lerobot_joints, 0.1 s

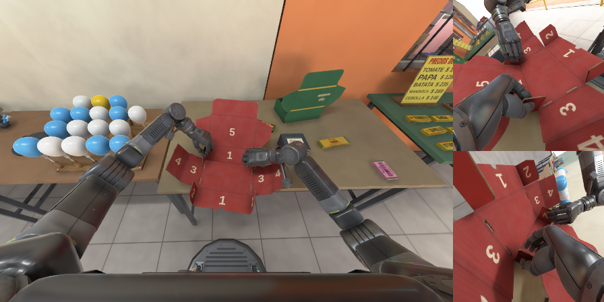R joints 23 30 -29 104 56 -65 -66, 467 -122 54, 45 0 -89, 2 100 1, 24, tips 15 28 124, 21 66 125, 4 66 125, -12 66 121, -27 69 109. L joints 57 21 -51 59 87 -86 -73, 513 105 72, -7 1 -100, 17 99 0, 0, tips 15 -41 124, 18 -53 125, 5 -53 125, -12 -53 121, -28 -52 109. Torso joints 325. Base. Head 0 50. Camera 77 -1 632, 63 0 -78, 0 -100 0
{"right_j1.pos": 22.6, "right_j2.pos": 29.9, "right_j3.pos": -29.3, "right_j4.pos": 103.7, "right_j5.pos": 56.2, "right_j6.pos": -65.1, "right_j7.pos": -65.6, "right_grip.pos": 25, "right_thumb_x.pos": 15.4, "right_thumb_y.pos": 27.8, "right_thumb_z.pos": 124.0, "right_index_x.pos": 21.4, "right_index_y.pos": 66.4, "right_index_z.pos": 125.0, "right_middle_x.pos": 3.7, "right_middle_y.pos": 66.2, "right_middle_z.pos": 125.4, "right_ring_x.pos": -12.4, "right_ring_y.pos": 66.1, "right_ring_z.pos": 121.3, "right_little_x.pos": -27.3, "right_little_y.pos": 68.9, "right_little_z.pos": 109.1, "left_j1.pos": 57.5, "left_j2.pos": 20.7, "left_j3.pos": -51.3, "left_j4.pos": 58.9, "left_j5.pos": 87.2, "left_j6.pos": -85.7, "left_j7.pos": -72.7, "left_grip.pos": 0, "left_thumb_x.pos": 15.2, "left_thumb_y.pos": -41.2, "left_thumb_z.pos": 123.7, "left_index_x.pos": 18.0, "left_index_y.pos": -53.1, "left_index_z.pos": 124.9, "left_middle_x.pos": 4.9, "left_middle_y.pos": -53.2, "left_middle_z.pos": 125.3, "left_ring_x.pos": -12.1, "left_ring_y.pos": -53.1, "left_ring_z.pos": 121.4, "left_little_x.pos": -27.6, "left_little_y.pos": -52.3, "left_little_z.pos": 109.0, "t1.pos": 324.7, "forward.pos": 0.0, "left.pos": 0.0, "turn_left.pos": 0.0, "pan.pos": -0.1, "tilt.pos": 50.0}

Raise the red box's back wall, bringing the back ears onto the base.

{"right_j1.pos": 27.4, "right_j2.pos": 28.6, "right_j3.pos": -29.5, "right_j4.pos": 99.3, "right_j5.pos": 60.2, "right_j6.pos": -72.4, "right_j7.pos": -60.6, "right_grip.pos": 25, "right_thumb_x.pos": 15.4, "right_thumb_y.pos": 27.9, "right_thumb_z.pos": 123.9, "right_index_x.pos": 21.6, "right_index_y.pos": 66.3, "right_index_z.pos": 125.0, "right_middle_x.pos": 3.7, "right_middle_y.pos": 66.3, "right_middle_z.pos": 125.4, "right_ring_x.pos": -12.3, "right_ring_y.pos": 66.8, "right_ring_z.pos": 122.1, "right_little_x.pos": -27.3, "right_little_y.pos": 68.3, "right_little_z.pos": 108.7, "left_j1.pos": 57.1, "left_j2.pos": 20.8, "left_j3.pos": -51.4, "left_j4.pos": 58.9, "left_j5.pos": 87.1, "left_j6.pos": -85.4, "left_j7.pos": -72.8, "left_grip.pos": 0, "left_thumb_x.pos": 19.1, "left_thumb_y.pos": -70.6, "left_thumb_z.pos": 108.9, "left_index_x.pos": 19.7, "left_index_y.pos": -36.5, "left_index_z.pos": 117.7, "left_middle_x.pos": 4.9, "left_middle_y.pos": -44.2, "left_middle_z.pos": 120.3, "left_ring_x.pos": -11.6, "left_ring_y.pos": -50.5, "left_ring_z.pos": 120.1, "left_little_x.pos": -27.1, "left_little_y.pos": -51.8, "left_little_z.pos": 108.9, "t1.pos": 324.6, "forward.pos": -0.2, "left.pos": 0.0, "turn_left.pos": 0.0, "pan.pos": 0.0, "tilt.pos": 49.9}
